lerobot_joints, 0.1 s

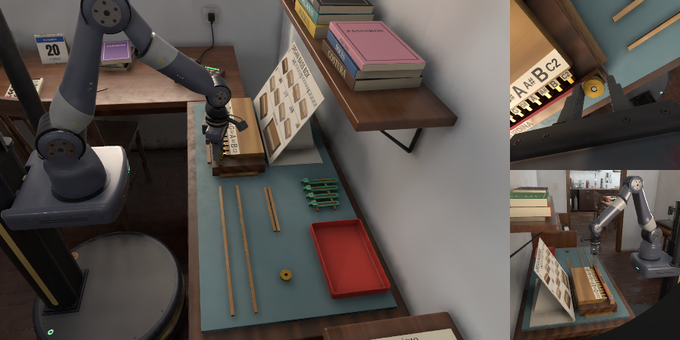R joints -11 35 96 0 50 -152, 469 77 99, -1 0 -100, -29 -96 1, 36. Torso joints 475. Base. Camera 444 -788 830, 12 72 -68, 99 -13 4
{"j1.pos": -10.6, "j2.pos": 34.8, "j3.pos": 96.1, "j4.pos": 0.0, "j5.pos": 49.6, "j6.pos": -152.4, "grip.pos": 33, "t1.pos": 474.7, "forward.pos": 0.0, "left.pos": 0.0, "turn_left.pos": 0.0}

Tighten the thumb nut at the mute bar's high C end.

{"j1.pos": -10.8, "j2.pos": 34.7, "j3.pos": 96.2, "j4.pos": -0.2, "j5.pos": 49.6, "j6.pos": -164.6, "grip.pos": 23, "t1.pos": 474.7, "forward.pos": 0.1, "left.pos": 0.2, "turn_left.pos": 0.0}
